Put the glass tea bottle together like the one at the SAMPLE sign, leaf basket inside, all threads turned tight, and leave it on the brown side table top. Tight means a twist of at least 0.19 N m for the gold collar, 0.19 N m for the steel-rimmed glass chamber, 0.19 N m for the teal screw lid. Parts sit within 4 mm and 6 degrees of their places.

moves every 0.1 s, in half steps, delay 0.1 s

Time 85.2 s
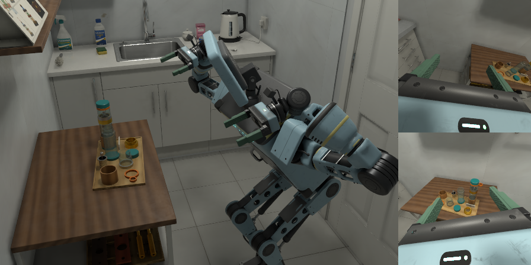C528 R464641667414527456450476583110e499686738 L524637503409534476474501597110e629658480

hold
R502494501 L502494501
R502482501e502482501 L502482501e506480505
R504466501e506468502 L503464502e511462508
R503452500499500502500e511452506 L503452500499500502500e516448512
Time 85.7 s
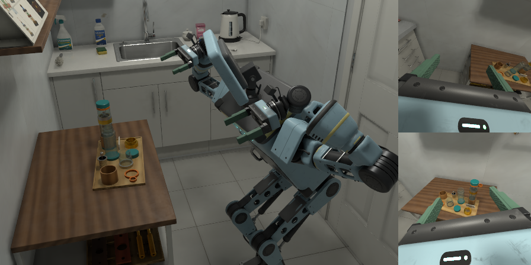C528 R464637667414526456450476583110e500682739 L524632503409534476474501597110e630654481

R500450500e512450507 L502452501e514446511
R499454502e509454504 L500454500e511448508
R500462500e506460502 L498462499e510452507
R500460500e506458502 L498460499e510452507
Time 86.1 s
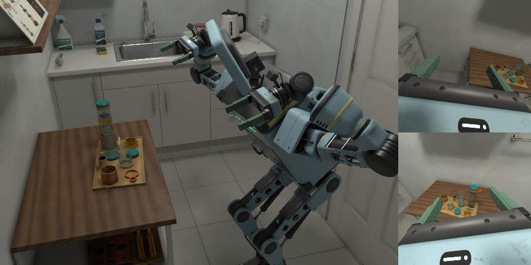C528 R464627667414526456450476583110e502671740 L524622503409534476475501597110e633642483

R498460499e506458502 L500460500e510452507
R498460499e506456502 L498460499e508450509
R498466499e503462502 L498464499e508454506
R498478499501500498500e498476499 L498478499501500498500e505466504
